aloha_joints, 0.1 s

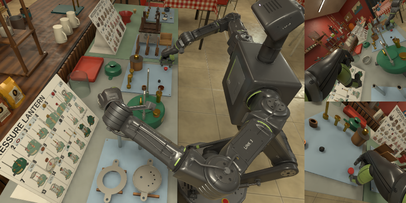R joints 102 97 -118 126 51 -51 51, 383 -408 37, 0 1 -100, 99 -14 0, 22, tips 15 21 124, 15 73 126, 6 43 75, -10 40 66, -22 39 59. L joints 91 53 -78 80 129 -59 -47, 563 190 246, 14 -34 -93, -37 85 -37, 28, tips 16 -17 107, 16 -76 108, 6 -44 74, -10 -40 66, -21 -39 59. Torso joints 342. Base. Camera 408 705 808, 3 -71 -71, -99 -9 5
[1.596, 0.926, -1.356, 1.388, 2.251, -1.037, -0.824, 0.29, 0.016, -0.017, 0.107, 0.016, -0.076, 0.108, 0.006, -0.044, 0.074, -0.010, -0.040, 0.066, -0.021, -0.039, 0.059, 1.777, 1.699, -2.058, 2.201, 0.882, -0.884, 0.896, 0.23, 0.015, 0.021, 0.124, 0.015, 0.073, 0.126, 0.006, 0.043, 0.075, -0.010, 0.040, 0.066, -0.022, 0.039, 0.059, 0.342, 0.000, 0.000, 0.000]

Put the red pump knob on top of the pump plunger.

[1.596, 0.926, -1.356, 1.387, 2.250, -1.037, -0.824, 0.29, 0.016, -0.017, 0.107, 0.016, -0.076, 0.108, 0.006, -0.044, 0.074, -0.010, -0.040, 0.066, -0.022, -0.039, 0.060, 1.766, 1.693, -2.069, 2.198, 0.861, -0.869, 0.913, 0.23, 0.015, 0.021, 0.124, 0.015, 0.073, 0.126, 0.006, 0.044, 0.075, -0.010, 0.041, 0.066, -0.021, 0.039, 0.060, 0.342, 0.000, 0.000, 0.000]
